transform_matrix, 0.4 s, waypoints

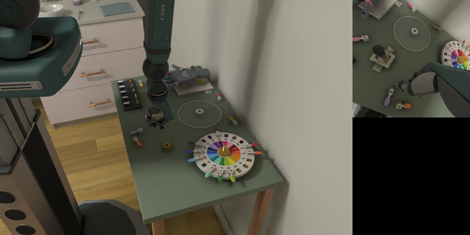R 325 93 851, -60 0 -80, 80 0 -60, 0, tips 47 39 122, 21 47 121, 5 34 82. Base. Camera 393 -664 1517, 2 77 -64, 100 -4 -2
matrix: -0.001 0.801 -0.599 0.325 1.000 0.001 0.000 0.093 0.001 -0.599 -0.801 0.851; gripper: 0.000; thumb: 0.047 0.039 0.122; index: 0.021 0.047 0.121; middle: 0.005 0.034 0.082
base: 0.000 0.000 0.000

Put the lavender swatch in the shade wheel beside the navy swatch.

matrix: -0.292 0.764 -0.575 0.299 0.956 0.233 -0.176 0.099 0.000 -0.602 -0.799 0.835
